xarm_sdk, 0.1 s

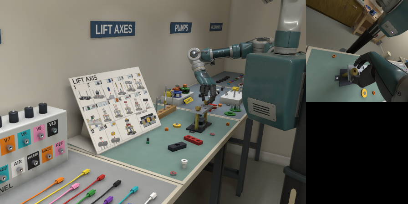R 492 -123 125, -1 2 -100, -100 9 1, 31, tips 15 24 124, 24 70 126, 6 70 126, -10 41 63, -22 40 57. Base. Camera -513 929 504, 78 -57 -27, -58 -82 5
arm.set_servo_cartesian([491.9, -123.1, 124.8, 179.5, 0.9, -94.9])
arm.set_gripper_position(271)
arm.move_thumb(14.7, 24.3, 124.1)
arm.move_index(24.1, 70.1, 125.6)
arm.move_middle(6.1, 69.9, 125.7)
arm.move_ring(-9.9, 40.8, 62.9)
arm.move_little(-21.8, 39.6, 56.7)
base.move(0.0, 0.0, 0.0)

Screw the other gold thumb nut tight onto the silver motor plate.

arm.set_servo_cartesian([492.8, -123.4, 124.4, 179.7, 0.6, -65.4])
arm.set_gripper_position(269)
arm.move_thumb(14.8, 24.0, 124.2)
arm.move_index(24.0, 70.1, 125.6)
arm.move_ring(-9.9, 40.8, 64.5)
arm.move_little(-21.8, 39.6, 58.7)
